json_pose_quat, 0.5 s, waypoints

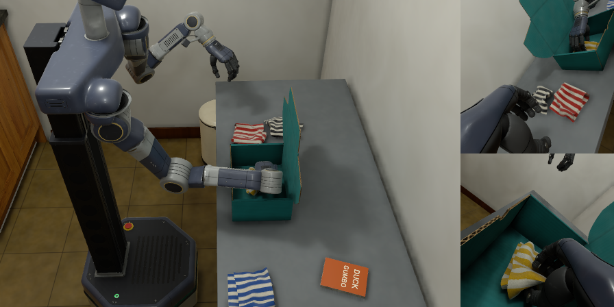R 513 -86 831, 0 22 -98, -1 98 22, 34, tips 15 22 124, 21 71 126, 4 72 126, -12 72 122, -28 74 109. L 393 323 1002, 12 -8 -99, -82 56 -14, 42, tips 15 -18 124, 21 -76 125, 4 -76 125, -13 -76 122, -28 -78 110. Base. Camera 391 -1203 2044, 1 72 -69, 100 -2 0
{"right": {"position": [0.513, -0.086, 0.831], "rotation": [0.000, 0.003, -0.994, -0.111], "gripper": 0.034, "thumb": [0.015, 0.022, 0.124], "index": [0.021, 0.071, 0.126], "middle": [0.004, 0.072, 0.126], "ring": [-0.012, 0.072, 0.122], "little": [-0.028, 0.074, 0.109]}, "left": {"position": [0.393, 0.323, 1.002], "rotation": [0.032, -0.464, 0.883, -0.065], "gripper": 0.042, "thumb": [0.015, -0.018, 0.124], "index": [0.021, -0.076, 0.125], "middle": [0.004, -0.076, 0.125], "ring": [-0.013, -0.076, 0.122], "little": [-0.028, -0.078, 0.110]}, "base": [0.000, 0.000, 0.000]}

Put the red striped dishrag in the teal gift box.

{"right": {"position": [0.513, -0.123, 0.854], "rotation": [0.003, 0.003, -0.999, -0.043], "gripper": 0.035, "little": [-0.028, 0.073, 0.109]}, "left": {"gripper": 0.043}}
